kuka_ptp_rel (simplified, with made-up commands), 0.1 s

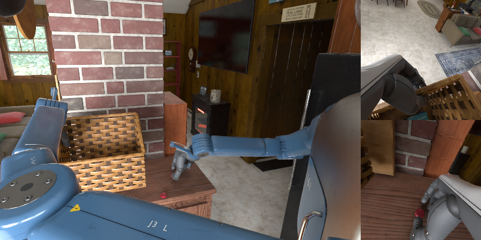R joints 11 59 -22 124 16 -90 109, 663 -468 16, 36 13 -92, 42 -91 4, 27, tips 23 33 155, 24 100 156, 9 62 106, -14 57 94, -31 55 84. L joints 86 4 -80 51 65 -56 105, 1020 -170 224, 15 -74 -66, -80 -49 36, 11, tips 21 -46 175, 30 -76 177, 5 -82 178, -18 -82 172, -40 -79 155. Torso joints 624. Camera 282 408 617, 35 -88 -32, -93 -37 2

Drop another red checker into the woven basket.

R: PTP_REL {A1 -0.06, A2 -0.15, A3 -0.12, A4 -0.11, A5 -0.22, A6 0.09, A7 0.04}
R: GRIP(26.6)
L: GRIP(0.0)
